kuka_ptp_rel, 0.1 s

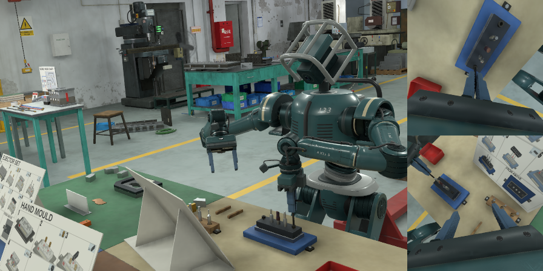R joints 47 59 -31 130 -99 81 8, 421 -173 208, 39 48 -79, 77 -64 -1, 74. L joints 80 37 -77 108 84 -99 -5, 428 130 129, 0 1 -100, -96 -27 0, 5. Torso joints 381. Base. Camera 1513 945 703, -65 -72 -23, -73 68 -9

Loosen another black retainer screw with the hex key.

L: PTP_REL {A1 -0.47, A2 0.05, A3 0.56, A4 0.26, A5 -0.55, A6 -0.20, A7 11.48}
L: GRIP(0.1)
